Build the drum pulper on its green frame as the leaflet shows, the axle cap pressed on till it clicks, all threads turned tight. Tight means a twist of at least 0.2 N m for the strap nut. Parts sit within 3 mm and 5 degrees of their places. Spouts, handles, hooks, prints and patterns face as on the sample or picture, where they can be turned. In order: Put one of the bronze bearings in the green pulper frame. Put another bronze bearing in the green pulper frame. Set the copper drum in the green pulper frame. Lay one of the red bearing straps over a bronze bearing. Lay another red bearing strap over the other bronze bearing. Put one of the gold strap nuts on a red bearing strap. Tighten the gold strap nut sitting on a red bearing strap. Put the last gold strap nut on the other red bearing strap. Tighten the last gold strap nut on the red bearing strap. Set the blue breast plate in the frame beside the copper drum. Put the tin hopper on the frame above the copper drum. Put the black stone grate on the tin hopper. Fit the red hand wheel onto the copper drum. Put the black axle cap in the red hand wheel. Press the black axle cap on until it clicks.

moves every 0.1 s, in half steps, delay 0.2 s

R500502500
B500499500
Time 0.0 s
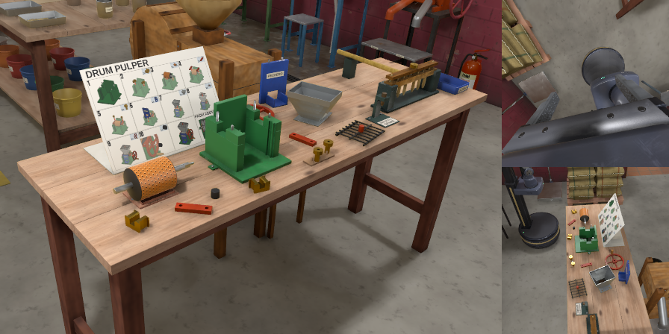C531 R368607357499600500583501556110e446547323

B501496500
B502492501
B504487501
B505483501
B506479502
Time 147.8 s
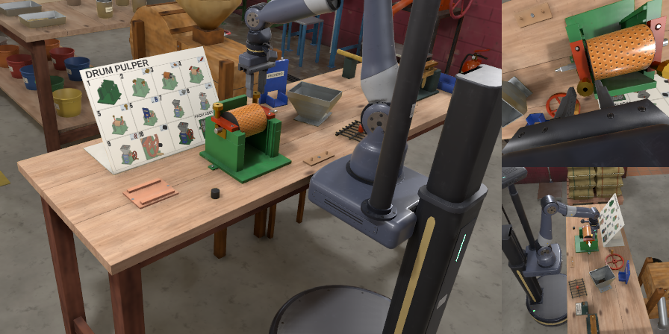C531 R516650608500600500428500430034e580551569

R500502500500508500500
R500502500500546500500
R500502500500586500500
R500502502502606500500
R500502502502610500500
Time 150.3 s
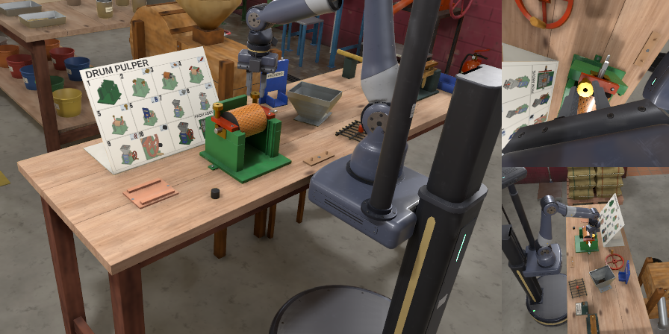C531 R516650607499600500595501467029e580550569

R500502502500610498500
R500502502500610498500
R500502502500608498500
R500502502500600498500
R500502502500564500500
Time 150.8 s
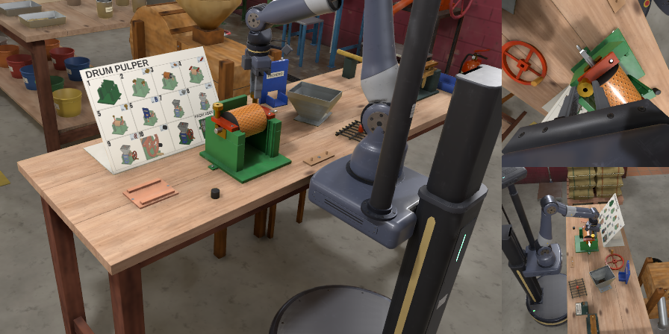C531 R516651608500600500511500401029e580551569

R500502502500524500500
hold
hold
R500502502500500500510
hold
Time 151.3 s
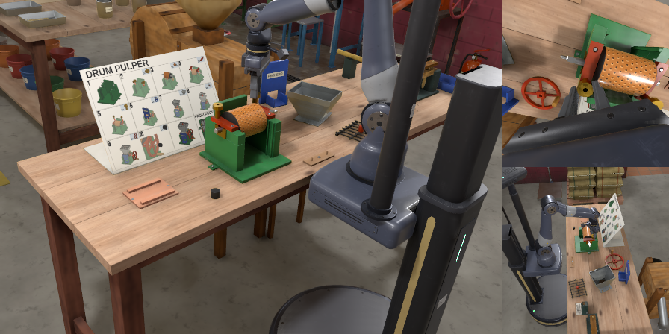C531 R516651608500600500472500404029e580551569

R502502500
hold
R502502500500492500500
R500502500500454500500
R500502500500414500500
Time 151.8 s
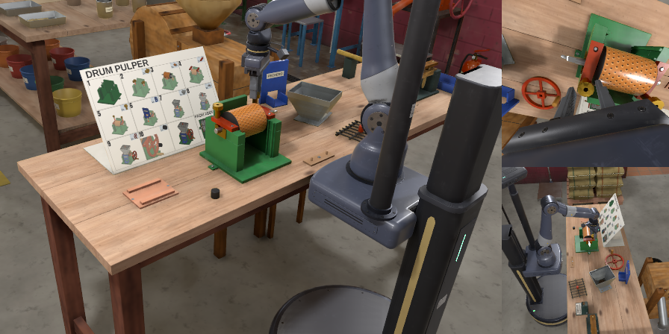C531 R516651608500600500473500404039e580551569

R500502500500396498500
R502502500498392498500
R502500500498392500500
R502500500498394500500
R500502500500394500500
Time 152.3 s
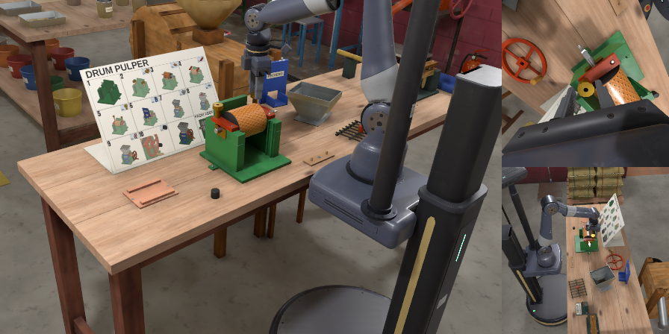C531 R516651608501600500544500410039e579551570

R500502500500392500500
R502502500498392500500
R502502500498392500500
R500502500498394500500
R500502500500394500500
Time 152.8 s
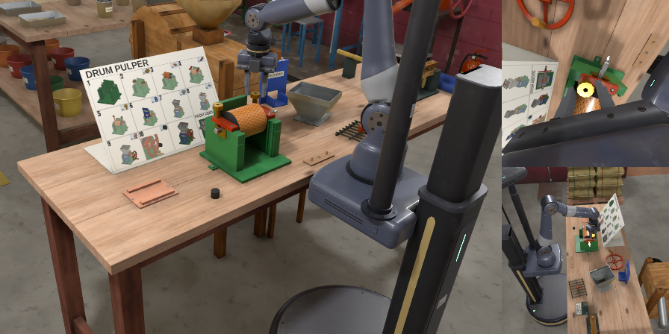C531 R516650608500600500599500489039e580551569

R500502500500394500500
R502502500500392500500
R502502500498390498500
R500502500498394498500
R500502500500394500500
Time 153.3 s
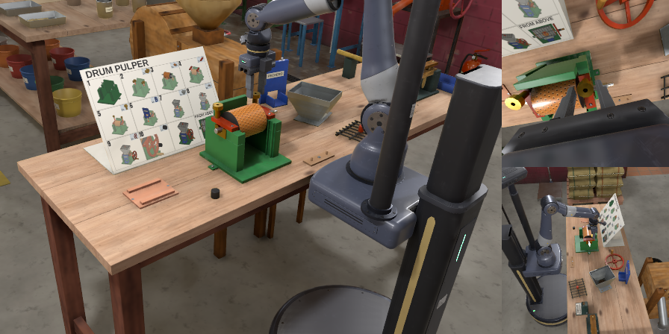C531 R516651608500600500562500578039e580551569

R500500500500392500500
R502500500498394500500
R500502500498394500500
R500502500500392500500
R500502500500392500500
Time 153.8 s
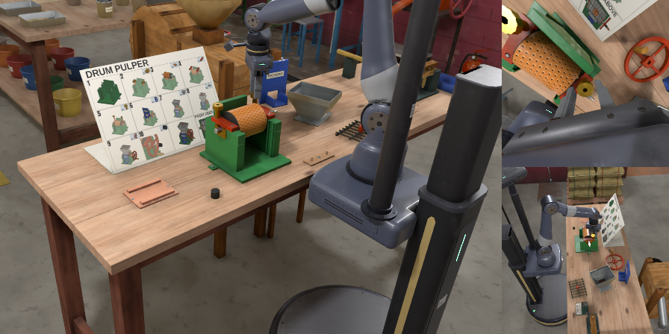C531 R516650608500600500458500591039e580551570

R502502500498394500500
R502502500498392500500
R502502500500394500500
R500502500500400500500
R500502500500438500500
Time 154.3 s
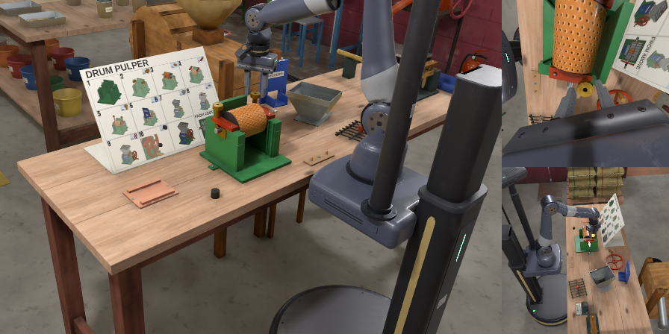C531 R516650608500600500403500523039e580551570

R500502500500476500500
hold
R502502502500500500461
hold
hold
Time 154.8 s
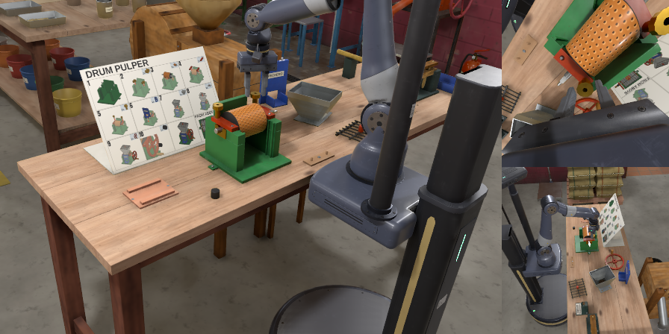C531 R516650608500600500403500475039e580551569

hold
R502502500500508500500
R500502500500546500500
R500502500500586500500
R500502500500602500500
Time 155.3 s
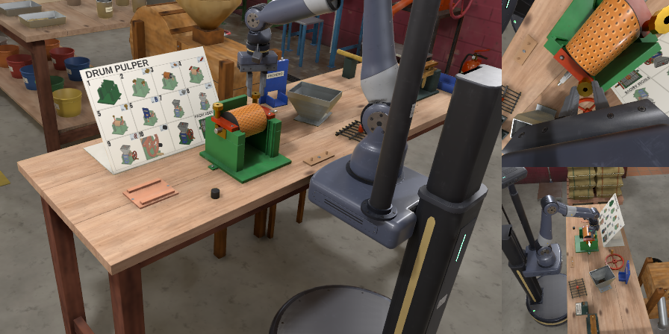C531 R516651608500600500403500477027e580551569

R500502500502608500500
R500502500502608500500
R500502500502608500500
R500502500502606500500
R500502500502608500500
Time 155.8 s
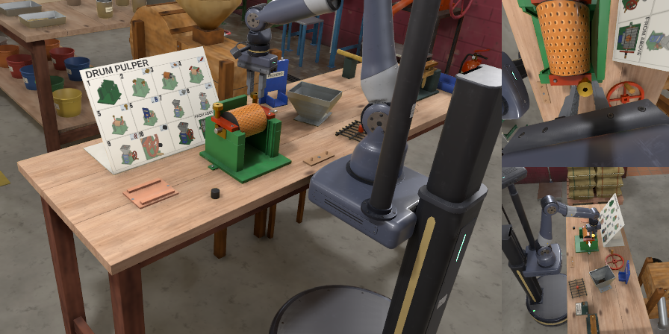C531 R517651608500600500423500563027e580551570

R498502500502608500500
R498502500502606500500
R498502500502608500500
R498502502502606500500
R498502502504610500500
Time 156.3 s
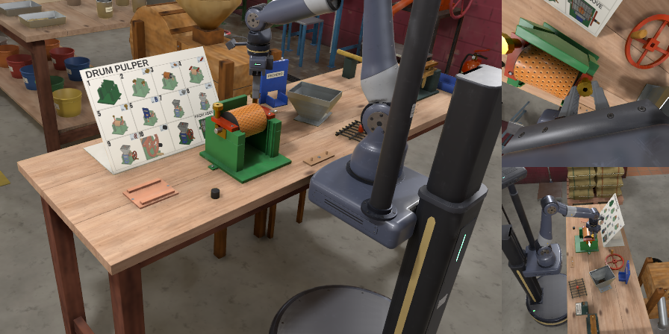C531 R517651607500600499521501598027e580551570

R498502502504608500500
R498502502504608500500
R500502502504608498500
R500502502504610498500
R500502504504610498500
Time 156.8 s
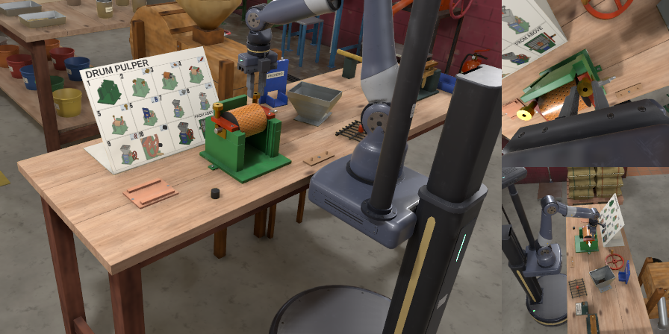C531 R516651607499600499594501535027e580551570

R500502504504608498500
R500502504504608496500
R500502502504608496500
R502502502502606496500
R502502502502608498500
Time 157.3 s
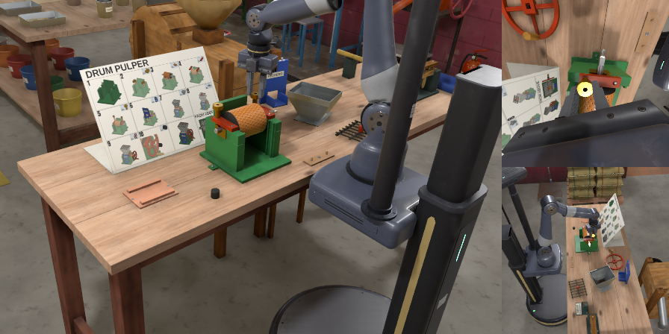C531 R516651607499600499584501446027e580551569

R502502502502606498500
R502502502500608498500
R502502502500600498500
R502502502500564498500
R502502502500522498500
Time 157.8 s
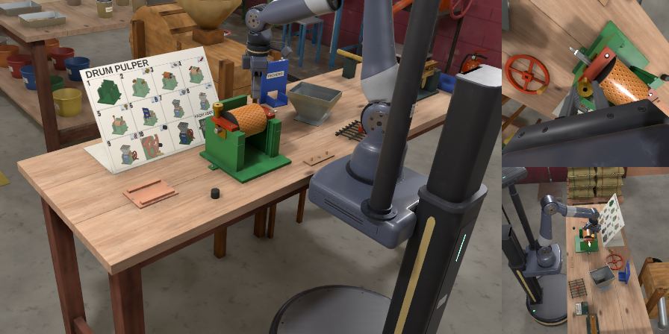C531 R516651608499600500491500400027e580551569

R502502500500504498500
hold
hold
R502502500500498498512
hold
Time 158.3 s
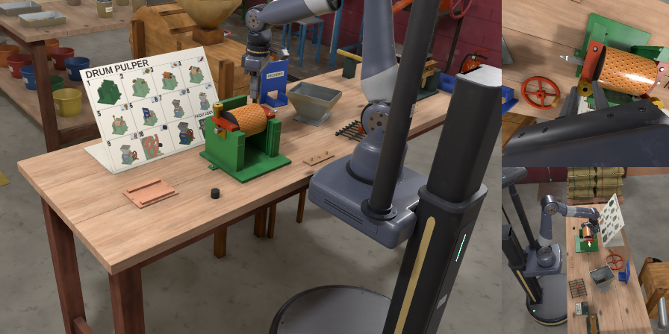C531 R516651608499600500472500404027e580551569

R502502502500500498500
hold
R502500500500492500500
R502500500500456500500
R500502500500416500500
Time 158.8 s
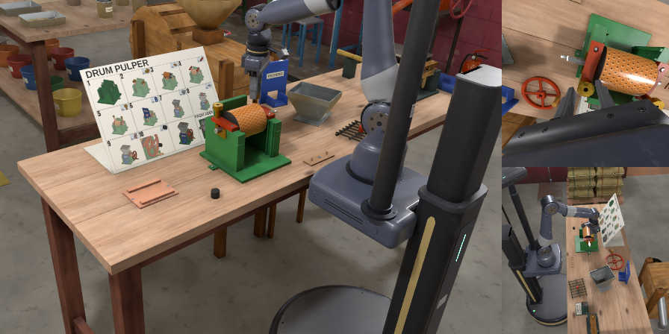C531 R516651608500600500475500403039e580551569

R500502500498394498500
R500502500498394498500
R500502500498392500500
R502502500500394502500
R502502500500392500500
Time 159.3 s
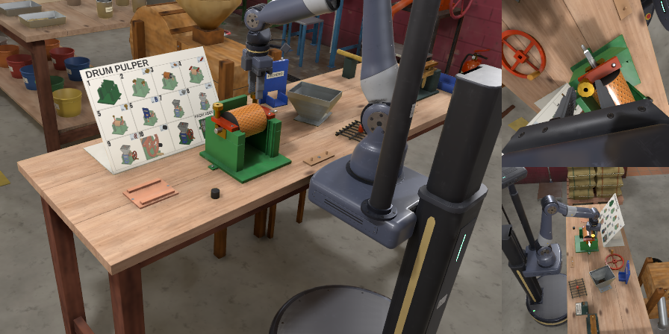C531 R516651608501600500560500420039e579551570

R500502500498392500500
R500502500498394500500
R502502500500394500500
R502502500500394500500
R500502500498392500500
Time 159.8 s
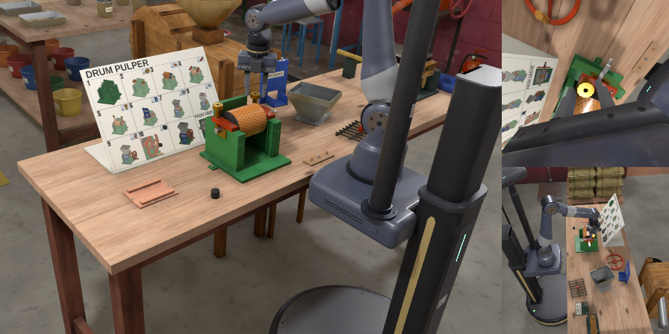C531 R516651608500600500600500498039e580551570

R500500500498392498500
R500502500500392500500
R502502500500390500500
R502502500500394500500
R500502500498392500500
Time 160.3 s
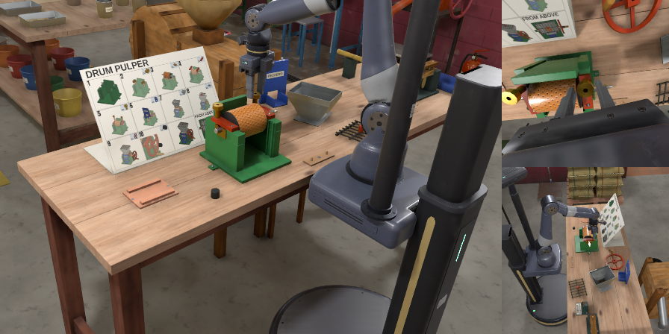C531 R516651608500600500555500584039e579551570

R500502500498392500500
R502502500500394500500
R502500500500392500500
R500500500500394500500
R500502500500392500500
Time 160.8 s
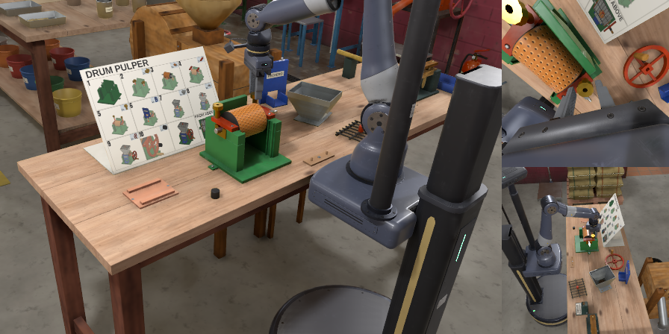C531 R516651608500600500450500586039e580551569

R502502500500394500500
R502502500500390498500
R500502500498390498500
R500502500498400500500
R500502502500436502500
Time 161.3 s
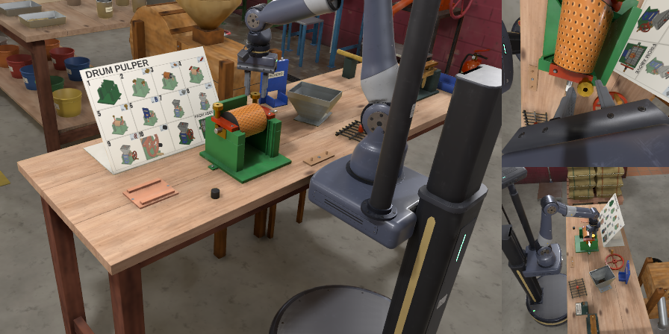C531 R516651607501600500400501504039e579551570

R502502500500478500500
R502502500
R500502500500500500461
hold
hold
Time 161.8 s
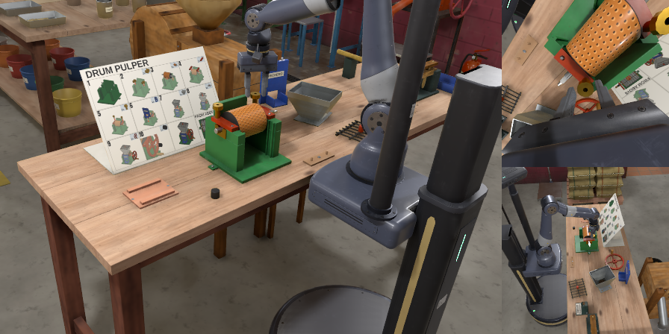C531 R516651608501600500403501475039e579551570

hold
R500502500500508500500
R500502500500544500500
R500502500500582500500
R500502500502600500500
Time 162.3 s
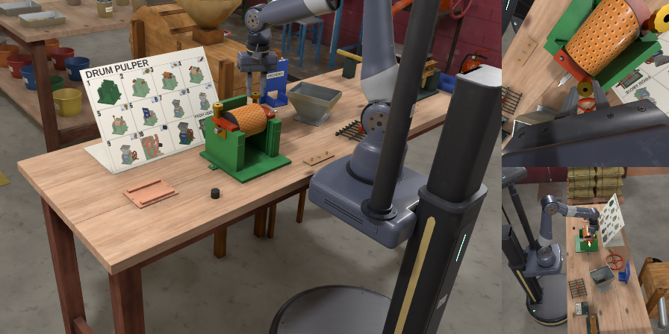C531 R516651608500600500402500481029e579551570

R500502500502604500500
R500502500502602500500
R500502500502600500500
R500502500502602500500
R500502500502604500500
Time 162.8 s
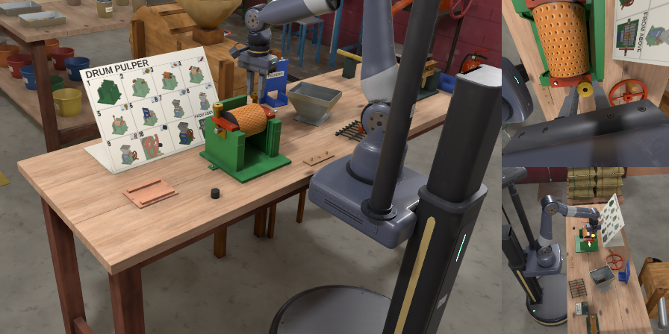C531 R516651608501600500426501567029e579551570

R500502500502602500500
R500502500504600500500
R500502502504602500500
R500502502504604500500
R500502502504602498500
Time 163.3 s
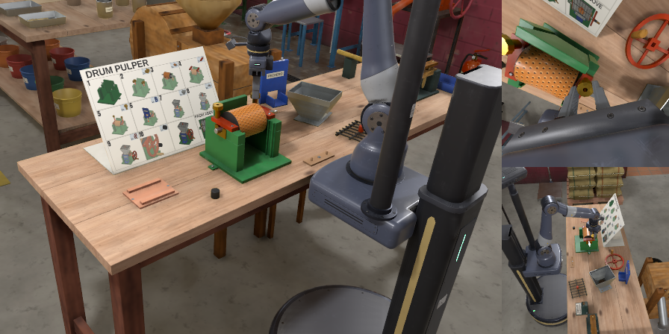C531 R517651607500600499512501599029e579551570

R500502502504604498500
R500502502504604498500
R500502502504602498500
R500502502504602496500
R500502502504602496500
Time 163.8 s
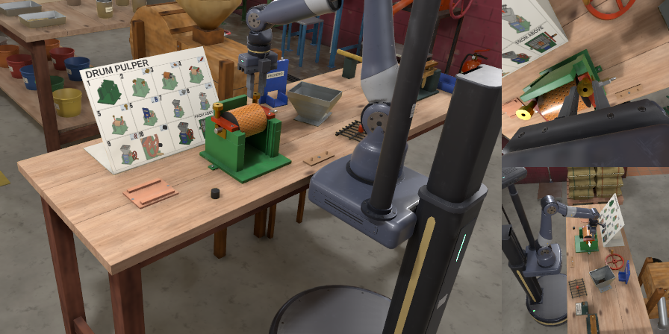C531 R516651607499600499593502538029e580551570

R500502502502604496500
R500502502502602496500
R500502502502604496500
R500502502500604496500
R500502502500602498500
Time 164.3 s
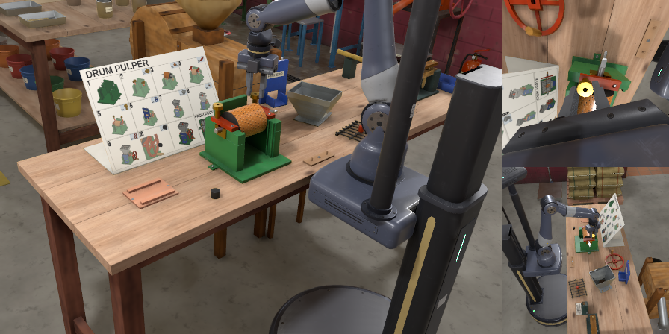C531 R516651607499600500584501446029e580551569

R502502502500596498500
R502502502500562498500
hold
R502502502500510500500
hold
